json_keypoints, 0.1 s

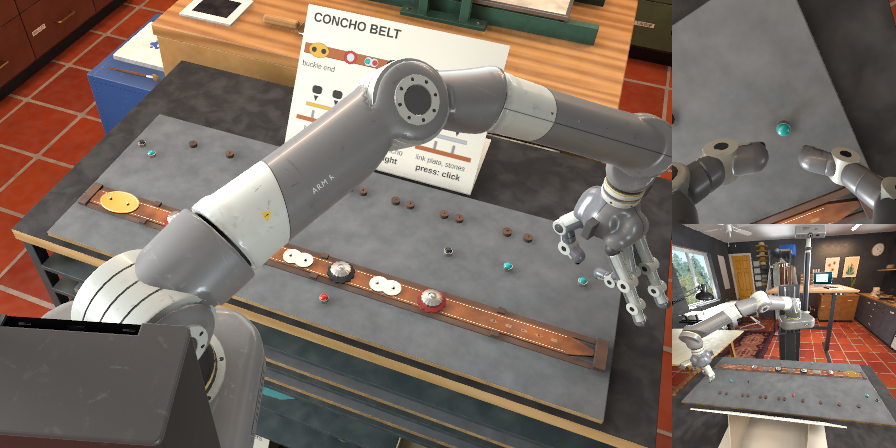R 436 -621 59, 0 0 -100, -75 -66 0, 24, tips 0 -25 158, 30 125 157, 0 22 160, -30 125 157. Base. Camera -344 -231 958, 69 5 -73, 7 -100 1
{"arm": {"points": [436.2, -621.4, 178.9, 452.5, -606.2, 59.0, 419.3, -635.7, 58.9], "thumb": [0.0, -25.2, 157.8], "index": [30.3, 124.9, 156.9], "middle": [0.0, 22.5, 159.7], "ring": [-30.3, 124.6, 157.0]}, "base": [0.0, 0.0, 0.000]}

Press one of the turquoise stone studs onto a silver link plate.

{"arm": {"points": [436.7, -623.8, 169.7, 452.6, -608.1, 49.7, 420.1, -638.6, 49.7], "thumb": [0.0, -24.6, 157.2], "index": [30.3, 125.1, 156.8], "middle": [0.0, 22.8, 159.9], "ring": [-30.3, 125.0, 156.4]}}
